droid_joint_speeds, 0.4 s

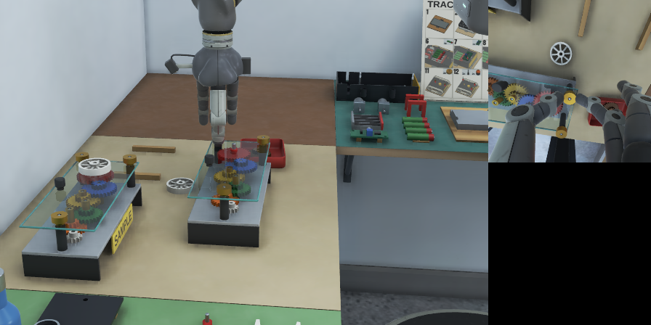R joints -28 59 -26 95 30 41 49, 622 87 115, 0 0 -100, 17 -99 0, 20, tips 0 -23 176, 30 94 176, 0 21 177, -30 96 176. Torso joints 900. Base. Camera 399 1452 603, 11 -92 -37, -99 -13 1

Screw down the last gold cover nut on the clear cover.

[-0.30, 0.16, -0.42, 0.00, 0.47, 0.26, 1.44, 0.97, 0.000, 0.000, 0.000, 0.000, 0.000, 0.000, 0.000, 0.000, 0.000, 0.000, 0.000, 0.000, 0.000, 0.000, 0.000, 0.000]
